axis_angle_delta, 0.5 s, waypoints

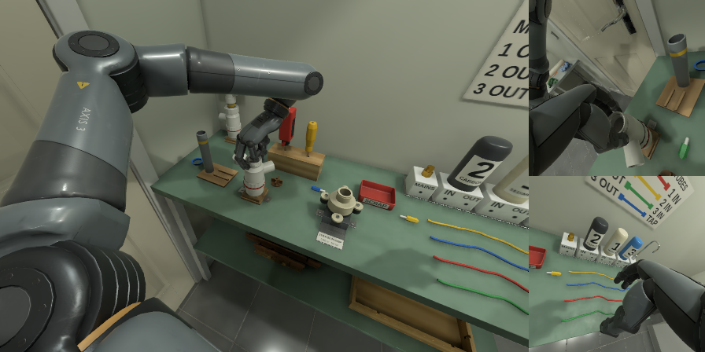R 480 -267 233, 0 0 -100, 87 -49 0, 74, tips 17 1 123, 28 92 125, 6 92 124, -13 40 67. L 506 290 144, -1 0 -100, 91 -41 -1, 36, tips 16 -20 124, 26 -72 125, 6 -73 125, -14 -43 56. Base. Camera 124 41 484, 65 37 -66, 49 -87 0

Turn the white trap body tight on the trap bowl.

right position: 0.0 0.0 0.0; gripper: 7.4; thumb: 0.0 0.0 0.0; index: 0.0 0.0 0.0; middle: 0.0 -0.1 0.0; ring: 0.0 0.0 -0.1
left position: -0.1 0.0 -0.1; rotation: 0.03 0.02 1.00 14.4; gripper: 4.3; thumb: 0.0 0.5 0.0; index: 0.0 -0.3 0.0; middle: 0.0 -0.3 0.0; ring: 0.0 0.0 0.0
